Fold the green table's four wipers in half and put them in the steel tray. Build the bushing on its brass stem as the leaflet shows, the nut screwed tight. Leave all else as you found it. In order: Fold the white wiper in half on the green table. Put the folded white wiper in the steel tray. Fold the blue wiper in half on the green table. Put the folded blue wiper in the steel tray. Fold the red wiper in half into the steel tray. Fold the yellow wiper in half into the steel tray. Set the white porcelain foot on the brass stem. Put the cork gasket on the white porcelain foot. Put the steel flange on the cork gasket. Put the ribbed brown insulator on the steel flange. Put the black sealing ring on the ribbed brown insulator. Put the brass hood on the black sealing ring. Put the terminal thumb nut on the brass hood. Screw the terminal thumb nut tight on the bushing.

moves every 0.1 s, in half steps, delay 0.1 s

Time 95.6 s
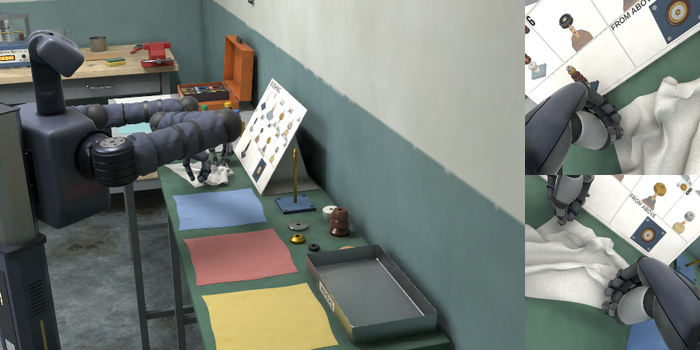C522 R444697753496600504597503523006t515536624i521558625m504557625r488558621l472560609e473633686 L461700795498600494403496477006t515464625i521443626m504442626r487442622l472440609e360654781

hold
R500500500
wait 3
R500502500
R500504500
R500506500
R500506500
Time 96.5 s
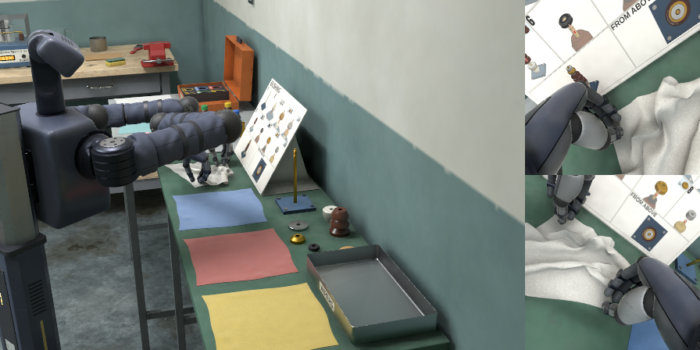C522 R444698753496600504597503523006t515536624i521558625m504557625r488558621l472560609e473633686 L461700795498600494403496477006t515464625i521443626m504442626r487442622l472440609e360654781

R500508500
R500508500e500498500
R500506500
R500504500
R499504498498500501500
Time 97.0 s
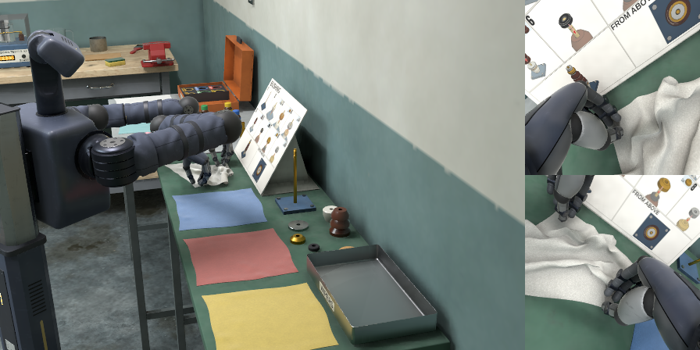C522 R444700753496600504597503523006t515536624i521558625m504557625r488558621l472560609e473634686 L461700795498600494403496477006t515464625i521443626m504442626r487442622l472440609e360654781

hold
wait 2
R500500500 L499502498
R500502500 L499504498
R500504500 L500504500
R500504500 L500504500
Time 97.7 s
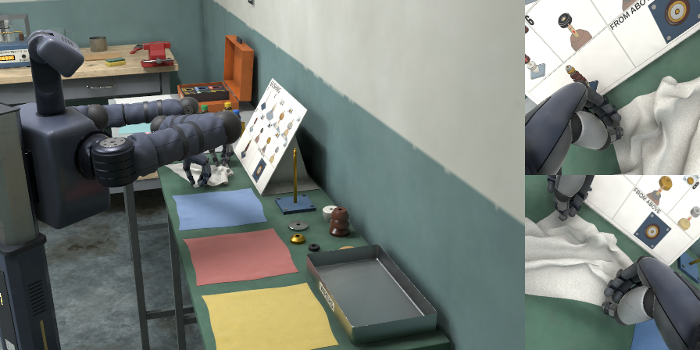C522 R444700753495600504597504523006t515536624i521558625m504557625r488558621l472560609e473634686 L461700794498600494403496477006t515464625i521443626m504442626r487442622l472440609e360654781

R500504500 L500506500
Lm501500500
L499504498500500500500
R500504500m501501501 L499506498
hold
Ri500500501 Li500499499
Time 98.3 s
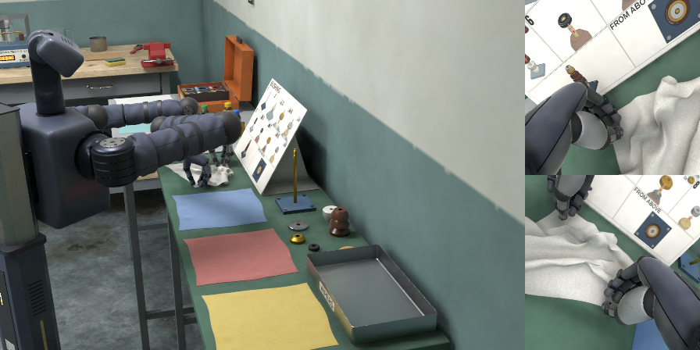C522 R444701753495600504597504523006t515536624i521557625m504557625r488558621l472560609e473634686 L461700794498600494403497477006t515464625i521443626m505443625r487442622l472440609e359654781

R498504501m500502501
Lm499499500
Ri500501500
Li500500501
hold
R497506500 L501504504
R492504499m499502501 L500506507
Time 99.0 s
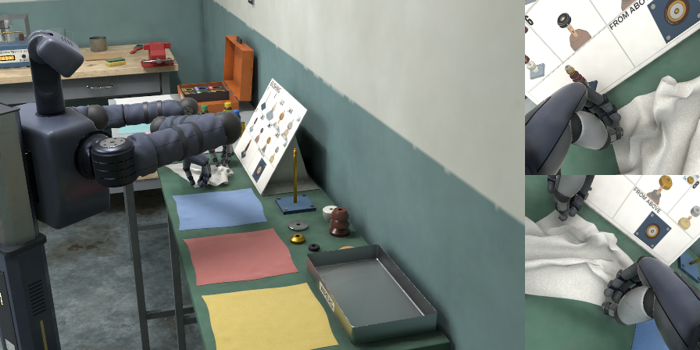C522 R444701753495600504597504523006t515536624i521557625m504557625r488558621l472560609e473634686 L461700794498600494403497477006t515464625i521442625m504443625r487442622l472440609e359654781

R488504497 L501506512m500499501
R482506496 L500506514
R478506493 L501506519
R477506492m500497500 L502508520
R477506492m501495500 L503508522
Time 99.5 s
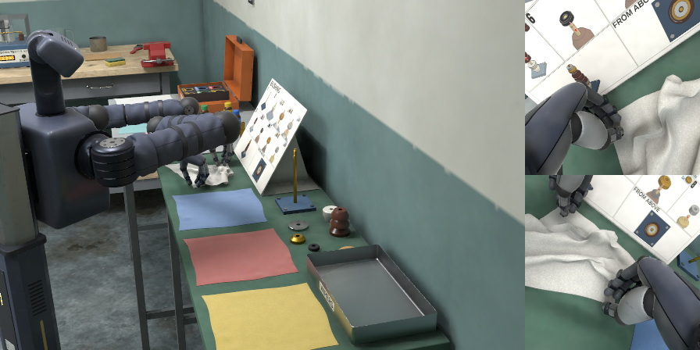C522 R441700752496600504597503523009t515536624i521558626m503562626r488558621l472560609e472634687 L462700796498600494403497477005t516464625i521444625m504444625r487442622l472440609e361654780

R477506495m501494499 L502508523m500497502
R477506495m501493499 L502508523t498499499i500497500
R477506495m500493498 L502508523t497499499m500496502
R477504495 L502510523i500497501
R477502495 L502508523t498499500
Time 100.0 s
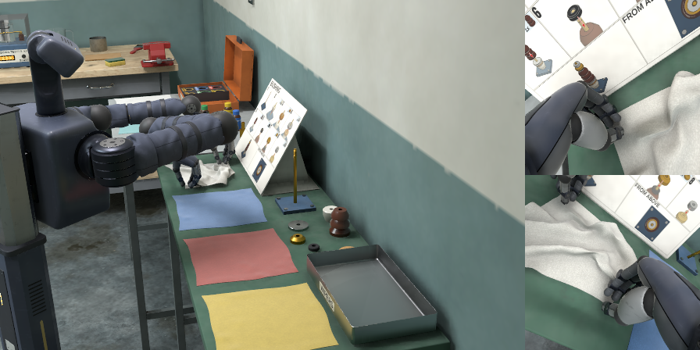C522 R435700750496600504597503523007t515536624i521558626m504557626r488558621l472560609e470635689 L463700800498600494403497477005t516464624i521443625m504445624r487442622l472440609e363654779

R478502493 L502508523m500494503
R479502495m500501500 L502510523i501497501
R480502497m500503500 L502510523t501500500m499494503
R480504497i500499500 L502510523
R482504496 L502508523i500496501
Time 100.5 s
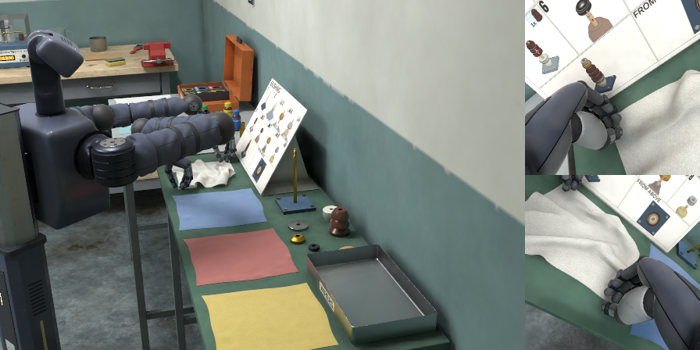C522 R429700748495600504597504523006t515536624i521558626m504555625r488558621l472560609e468636692 L463700805498600494403497477005t514463624i522443625m505444625r487442622l472440609e366653777

R479504495i500498499 L502510523m499494503
R479504495i500497499 L502510520
R482504496i500496498 L500510520m499493503
R487504499 L501510519i499497501
R490504500i500497499 L500510514m499493503
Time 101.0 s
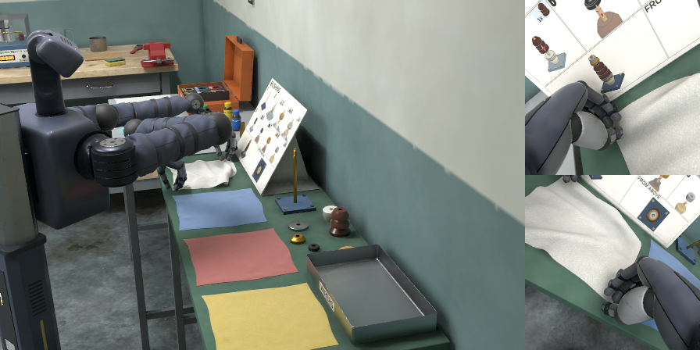C522 R424700747495600504597504523007t515536624i521558626m504557625r488558621l472560609e466637694 L464700809498600494403497477005t515463624i521442625m504444625r487442622l472440609e369652776

Ri500500501 L498510511m499492503
Ri500501501
Rm500499500 L499510508
Ri500501500 Li500498500m500493503
Rm500498500
R502498503 Li500499500
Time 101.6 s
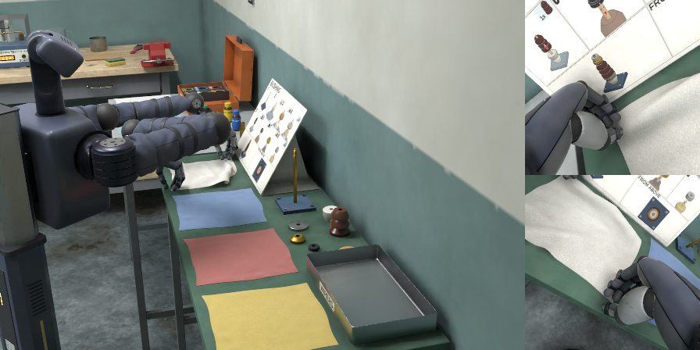C522 R423700746496600504597503523007t515536624i521557625m504558625r488558621l472560609e465637694 L464700810498600494403497477006t515463624i521442625m504443625r487442622l472440609e370652775

R505490504501498502500 Lm500492503
R511478505
R516470506m500501500
R523474505m500501500 Lm499492504
R533486506
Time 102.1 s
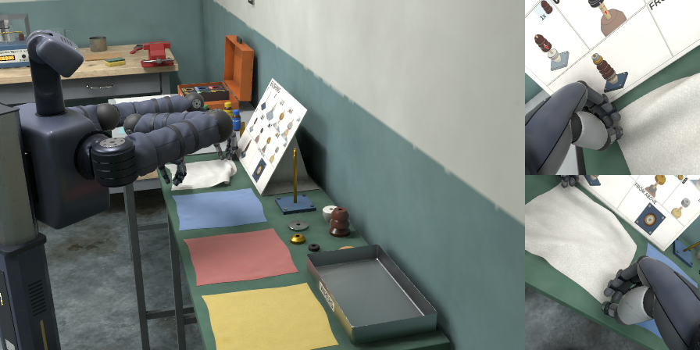C522 R425695747495600504597504524006t515536624i521557625m504557625r488558621l472560609e467635693 L464700810498600494403497477006t515463624i521442625m504443625r487442622l472440609e370652775

R543494509 Li500500501
R551498510
R556498509
R559500510e522488472 Li501500500
R556500509 Lm499492503
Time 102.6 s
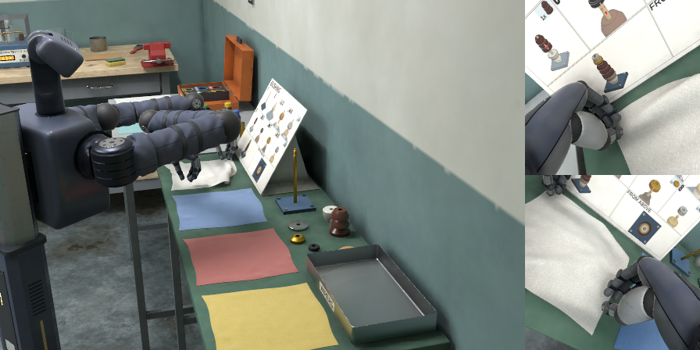C522 R438694748495600504597504524007t515536624i521557625m504558625r488558621l472560609e473633686 L464700810499600494403497477006t515463624i521442626m504443625r487442622l472440609e370652775

R549502510
R540510508
R533522508
R523528505
R516528506 Li499500499m499491503
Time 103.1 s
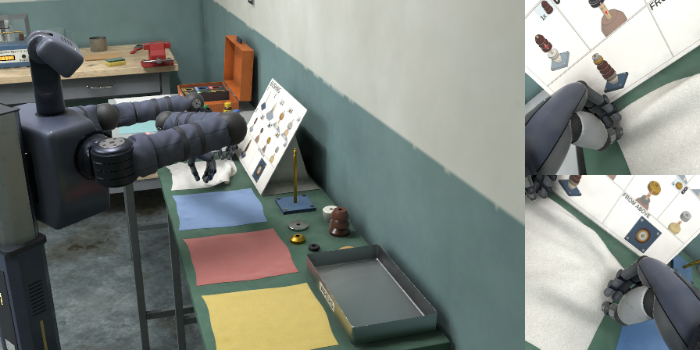C522 R449696750495600504597504524007t515536624i521557625m504558625r488558621l472560609e477633681 L464700810499600494403497477006t515463624i522442626m504443625r487442622l472440609e370652775

R510520503
R504510502
Lm499491504
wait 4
R501502504
hold
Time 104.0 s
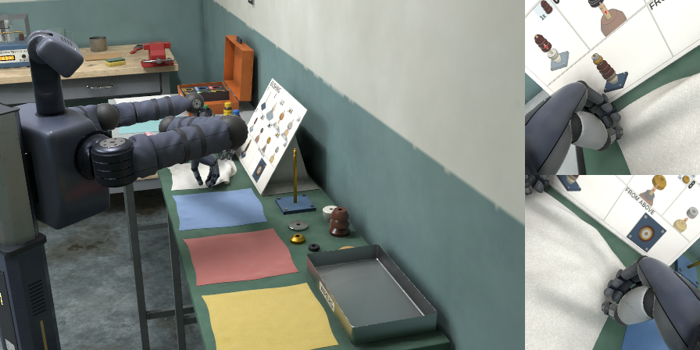C522 R450700750495600504597504524007t515536624i521557625m504558625r488558621l472560609e477635680 L464700810498600494403497477006t515463624i521442625m504443625r487442622l472440609e370652775

hold
Lm499491505
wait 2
R502504503
Lm499490504
R501504502
hold
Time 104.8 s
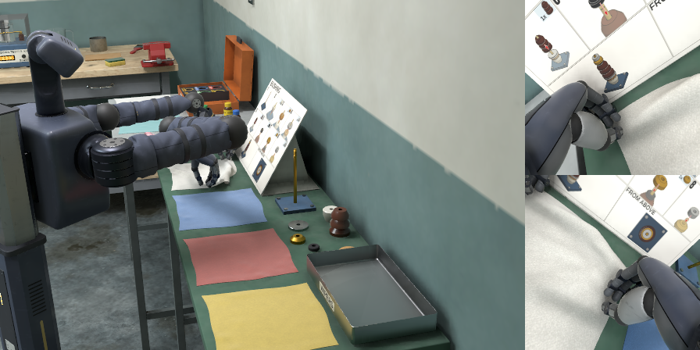C522 R450700751495600504597504524007t515536624i521557625m504558625r488558621l472560609e477636681 L464700810499600494403497477006t515463624i521442625m504443626r487442622l472440609e370652775

R501504502
hold
R501506502
R500508503
hold
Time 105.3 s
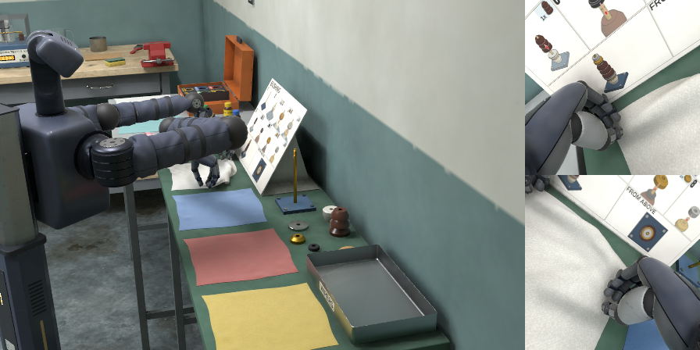C522 R450701751495600505597504524006t515536624i521557625m504557625r488558621l472560609e477636681 L464700810498600494403497477006t515463624i521442625m504443626r487442622l472440609e370652775

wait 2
R497506502 Lm499490503
R492506503m500500501
R486506505m500500501
R479506505 Lm499490504
R472506505
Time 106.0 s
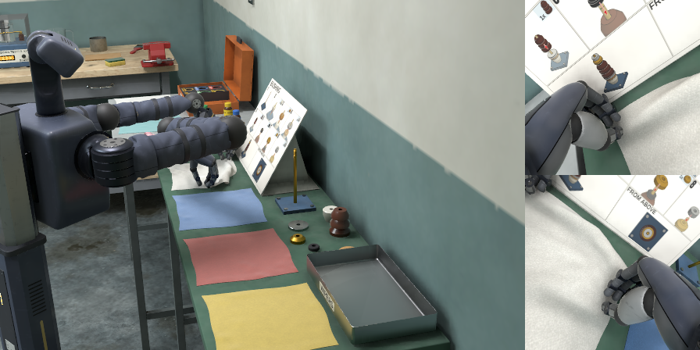C522 R449700751496600505597503524007t515536624i521557625m504559626r488558621l472560609e477636681 L464700810498600494403497477006t515463624i521443625m504443625r487442622l472440609e370652775

R467506506
R466506504m501498500
R466506504m501497500
R466504504
R467504506m500496499 Lm499489504
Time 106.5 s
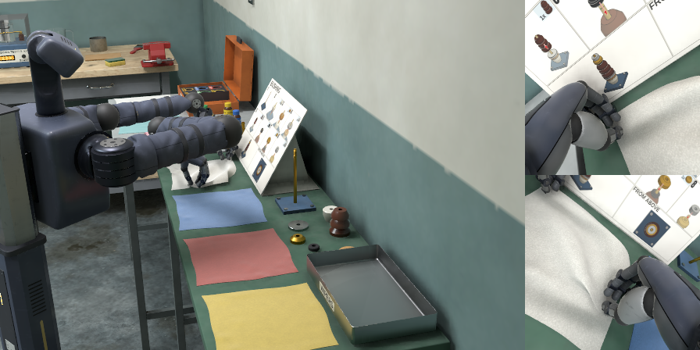C522 R441700752495600505597503524007t515536624i521557625m504559626r488558621l472560609e473637686 L464700810498600494403497477006t515463624i521443625m504443625r487442622l472440609e370652775

R467504506
R469504505
R469504505 Lm499490505
R469502505
R469504505
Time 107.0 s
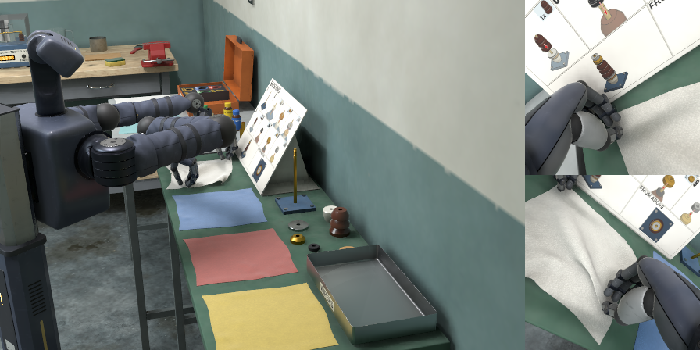C522 R433700753495600505597504524006t515536624i521557625m504557626r488558621l472560609e469638690 L464700810498600494403497477006t515463624i521443625m504442625r487442622l472440609e370652775

R472504505
R472504505
R473504504
R476504505m499498499 Lm500489504
R482504506
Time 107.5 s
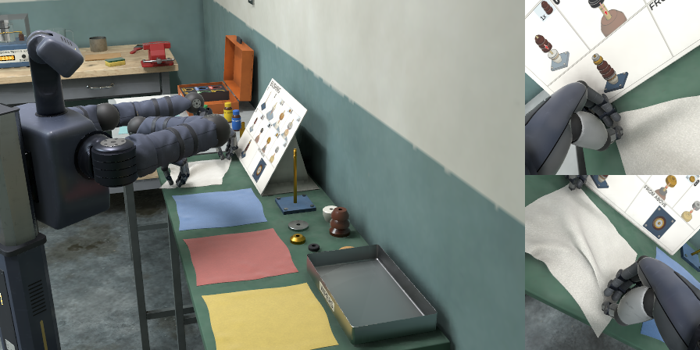C522 R425700753495600504597504524007t515536624i521557625m504558626r488558621l472560609e465639695 L464700810498600494403497477006t515463624i521443625m504443625r487442622l472440609e370652775

R490504503
Lm499489504
R498504501m501497498
hold
Rm501497499
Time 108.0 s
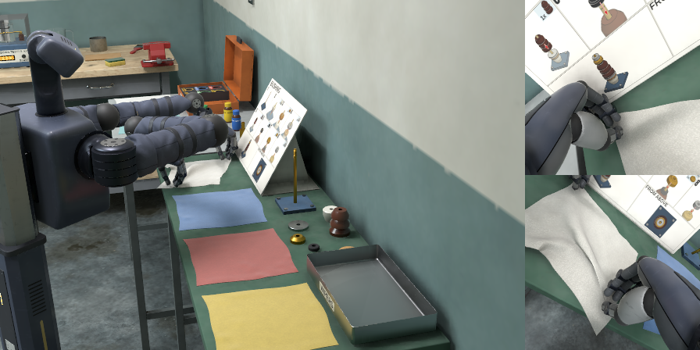C522 R424700754495600504597504524007t515536624i521557625m504558625r488558621l472560609e463639696 L464700810498600494403497477006t515463624i521443625m504443625r487442622l472440609e370652775

R500498503
R501488502
R504474502e502476499 Le502502499
R507464503500502500500m500501501e500452497
R508462501m500502501e500452497 Le500500500
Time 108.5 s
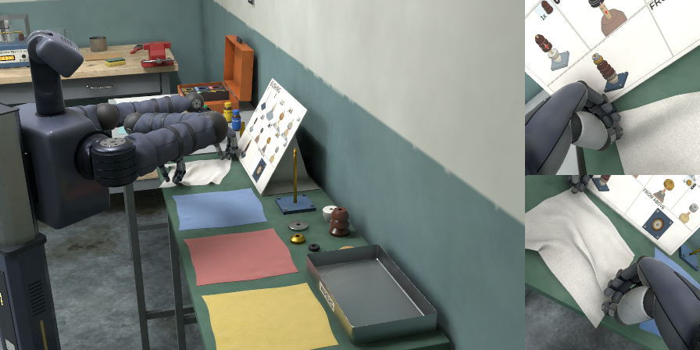C522 R424696754495600504597504524006t515536624i521558625m504555624r488558621l472560609e463637696 L464700810498600494403497477006t515463624i521443625m504442625r487442622l472440609e370652775

R510464500e504470495 Lm498489504
R517470503e509480491
R524480500e514486485
R536482499 Lm499491504
R546486499
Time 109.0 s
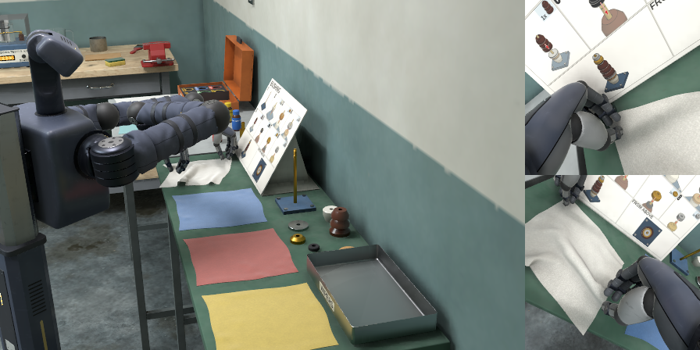C522 R428688753495600505597504523007t515536624i521558625m504557625r488558621l472560609e465629694 L464700810499600494403497477006t515463624i521443625m503441625r487442622l472440609e370651775

R552488500
R552492500 Lm500491504
R546496499 Lm500492504
R539500499
R526502499
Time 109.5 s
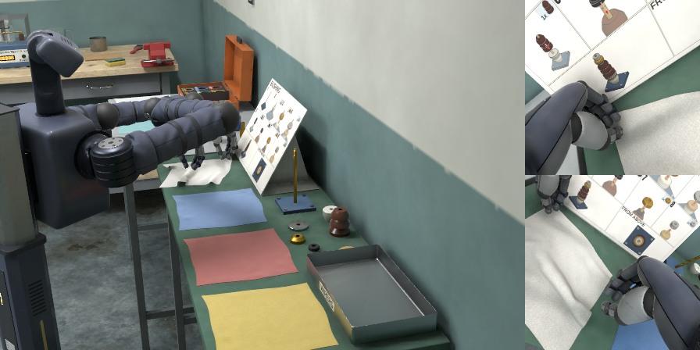C522 R440685753495600504597504523007t515536624i521558625m504557625r488558621l472560609e472627686 L464700810499600494403497477006t515463624i521443625m504442626r487442622l472440609e370651775

R513502501
hold
hold
Lm499492503
R505502504
R512504506 Lm499493503
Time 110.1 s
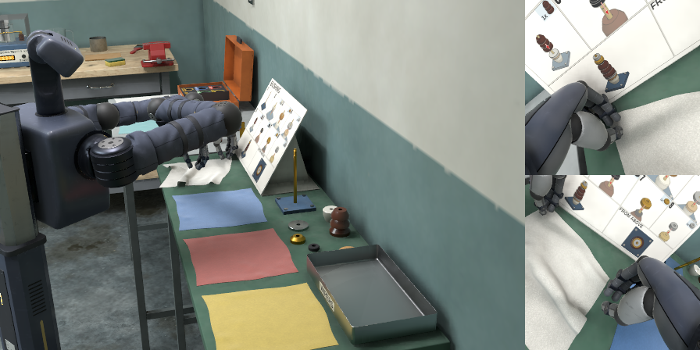C522 R443685752495600504597504523007t515536624i521558625m504557625r488558621l472560609e474627684 L464700810499600494403497477006t515463624i521443625m504442626r487442622l472440609e370651775

R521508509
R531512512
R534518513
R534524513499500498500e505504494
R532526514
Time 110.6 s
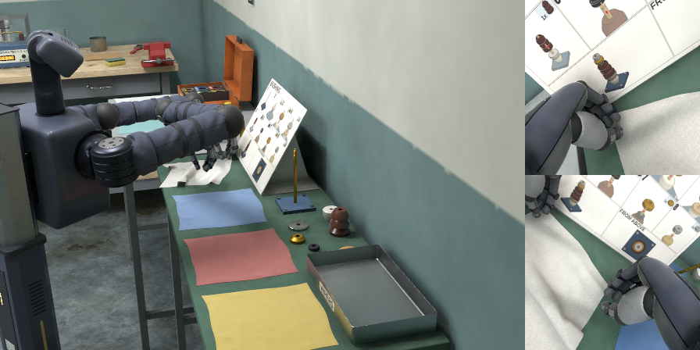C522 R449689755495600504597504523007t515536624i521558625m504557625r488558621l472560609e475629683 L464700810499600494403497477006t515463624i521443625m504442626r487442622l472440609e370651775

R524528513 Lm500493503
R517532510
R513534508
R509532506 Lm499494503
R505524504
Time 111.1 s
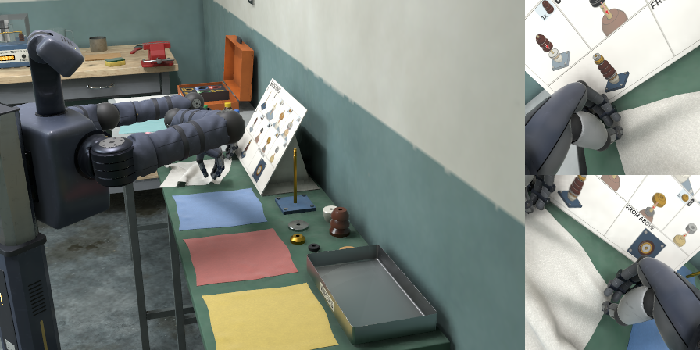C522 R455696757496600504597503523007t515536624i521558625m504557625r488558621l472560609e476632683 L464700811499600494403497477006t515463624i521443625m504442625r487442622l472440609e370651775

R502516503
R501508502
hold
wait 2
R501504502 Lm500494503
hold
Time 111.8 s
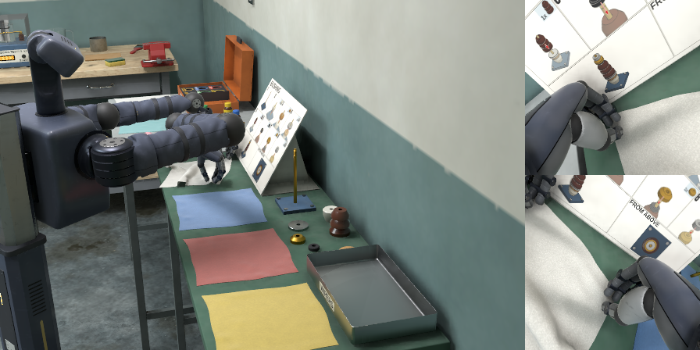C522 R455699757496600504597503523007t515536624i521558625m504557625r488558621l472560609e476635683 L464700810499600494403497477006t515463624i521443625m504442625r487442622l472440609e370651775

hold
R500502503
R500504503
R501504502
R501504502
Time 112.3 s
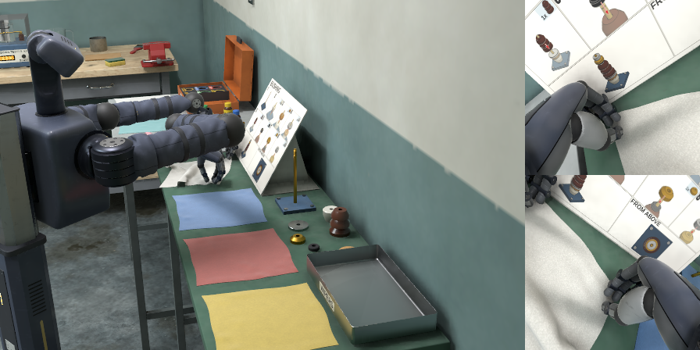C522 R455700757496600504597503523007t515536624i521558625m504557625r488558621l472560609e475635683 L464700811499600494403497477006t515463624i521443625m504442625r487442622l472440609e370651775

hold
R501504502
Lm499495503
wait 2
R503502500
R507504500
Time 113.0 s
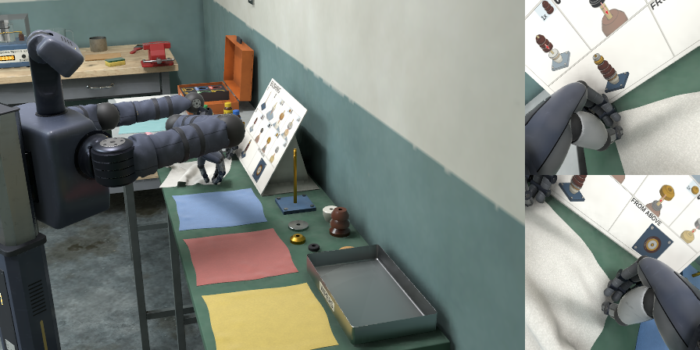C522 R455700757496600504597503523007t515536624i521558625m504557625r488558621l472560609e475635683 L464700810499600494403497477006t515463624i521443625m504442626r487442622l472440609e370651775

R514504500
R522504499
R526504499m500502501 Lm500495502
R530506498
R532506500t500501500m499503501
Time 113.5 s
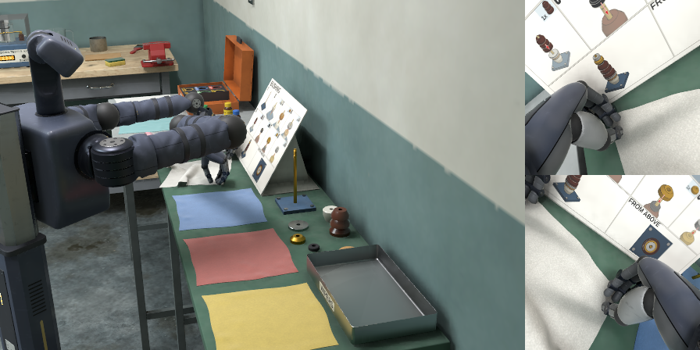C522 R459701757496600504597503523006t515536625i521557625m504556625r488558621l472560609e477636681 L464700810499600494403497477006t515463624i521443625m504442626r487442622l472440609e370651775

R533506498
R533506498m499504501
R534508500t499504499
R533508501t499505498
R534508503t499507498
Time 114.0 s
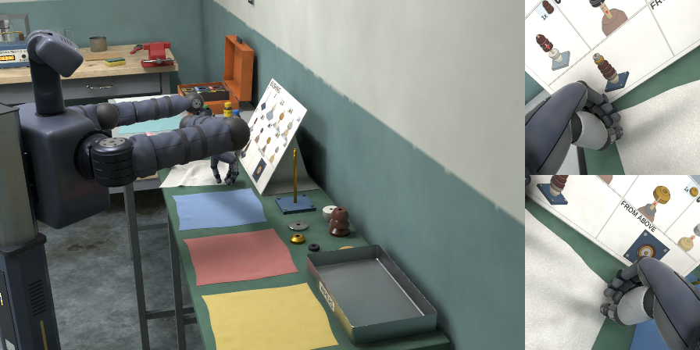C522 R466701757495600504597504524010t516532625i521557625m503557625r488558621l472560609e479636678 L464700810499600494403497477006t515463624i521443625m504442626r487442622l472440609e370651775

R535508504m500502502 Lm499497502
R535506504t499505499
R532506504i500502501
R530506503m501505503
R526506506i500504501
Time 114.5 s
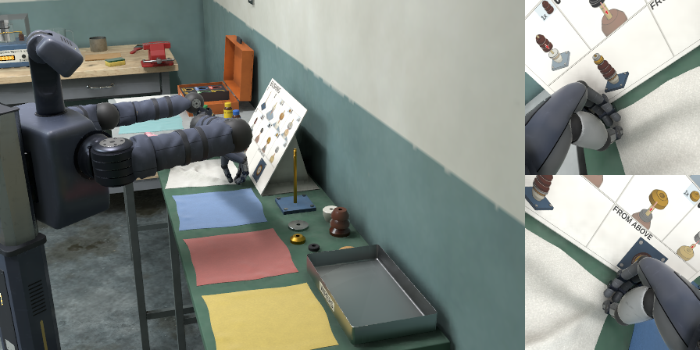C522 R474701757495600504597503523002t514538624i521555625m504555624r488558621l472560609e481636675 L464700810499600494403497477006t515463624i521443625m504442625r487442622l472440609e370651775

R521506505t501500500m500507503
R513508505t501498501i500505501 Lm500497502
Rt501497501m500508503
R506506501i500505502
Rt501497501m500509504
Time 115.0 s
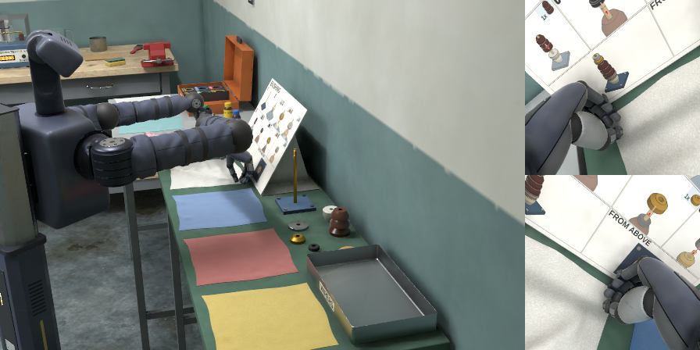C522 R478701758496600504597503523003t515538624i521556625m505555624r488558621l472560609e481636675 L464700810499600494403497477006t515463624i521443625m504442626r487442622l472440609e370651775

Ri500505502
R504502502t500489500i500514501m499517503r500508500l500508500 L500506503t500510501i500491501m500487501r500491500l500492500
R504494502t500478499i500525500m499528501r500510500l500513500 L498498501t500518501i500483501m500476500r500484500l500484500
R501482502502500499500t500475499i500532497m499536498r500523500l500522500 L498486501t500525500i500476500m501466498r500478500l501480501
R497470500t500474500i500527498m500538495r500527500l499524499 L499472498t500527500i500473500m501462496r500475500l499478500
R496464498500500497500t500476500i500521499m500537493r500524501l499522498 L494466492502500499500t500526499i500474499m501473497r500479501l499477496
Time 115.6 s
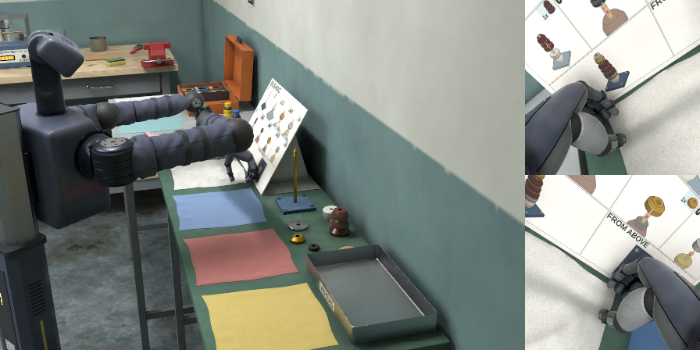C522 R478699758496600504597503523045t515519624i521579626m504580626r488570621l472573609e481636674 L464699811498600494403497477040t515479625i521427626m504421626r487427622l472425610e370651776

R490466497500500497500i500510501m501529493r500519500l501514497 L490468490500500497500m500490500r500482500l500484495
R484472499502500499500 L484474492m499501502l501490496
R479478498502500499500m500500501l501505498 L480476490i500498500m499505502
R469480495m500487505 L471478487499500498500
R461480493502500499500m500481507e495482506 L464480484
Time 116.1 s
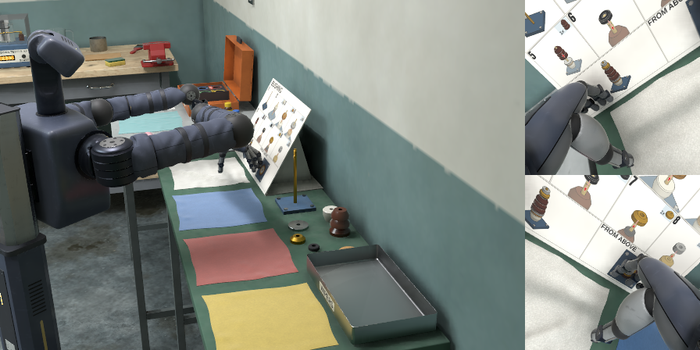C522 R476691757498600505597501523096t515495624i521599625m504618618r488598622l473594607e481632674 L461691808499600494403498477089t515505624i521401625m504400625r487402622l472402606e363649780

R454482494 L456482483499500498500
R448486493500500497500m500492502 L450484482499500498500
R445488492500500497500 L448490483499500498500
R444492491502500499500 L448494483499500498500
R451496490 L454496484499500498500
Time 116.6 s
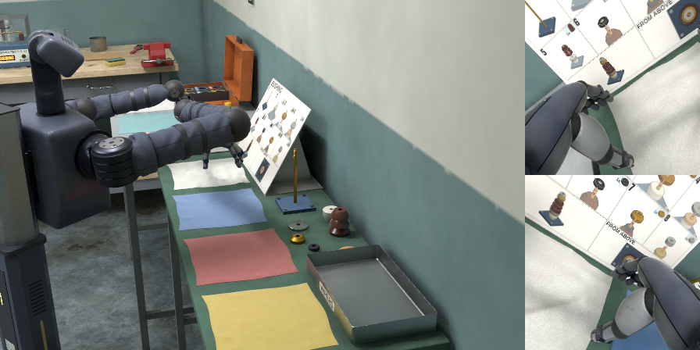C522 R463686756500600507597498523089t515495624i521598625m504599625r488599622l472598606e479629677 L449687804501600494403500476089t515505624i521401625m504401625r487401622l472401605e348650786

R461500493 L463496487
R476500497 L477498492
R490500500
L499502498
hold
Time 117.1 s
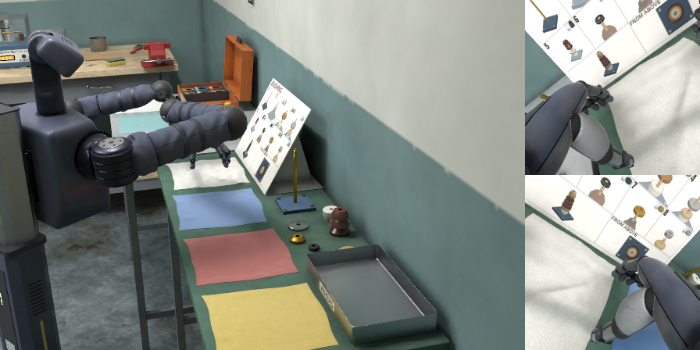C522 R454686754500600507597498523089t515495624i521598625m504599625r488599622l472598606e477629680 L441686801502600494403501476089t515505624i521401625m504401625r487401622l472401605e338651788

hold
hold
hold
R500498497
hold
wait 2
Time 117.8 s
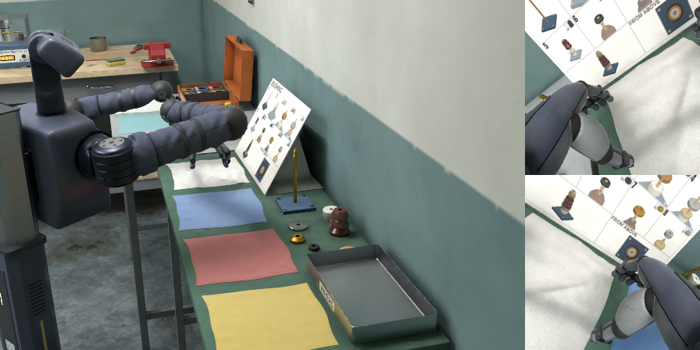C522 R454686754500600507597499523089t515495624i521598625m504599625r488599622l472598606e477629680 L441686801502600494403500476089t515505624i521401625m504401625r487401622l472401605e338651788

R500506500t500504501i500498501m500498501r500498500l500499500 L500504500499500498500t500496501i500502501m500501501r500502500l500502501
R500512500t500513501i500493501m500496500 L503510500t500488501i500506501m500504500
R500518503502500499500t500505501i500497500m500498500 L504516502t500495501i500503500m500502500
R501520504t500514501i500493501m500496500e498504504 L506520501t500488501i500506501m500504500
R501526504t500494499i500503499m499500500 L506526501t500505499i500498499m500501500
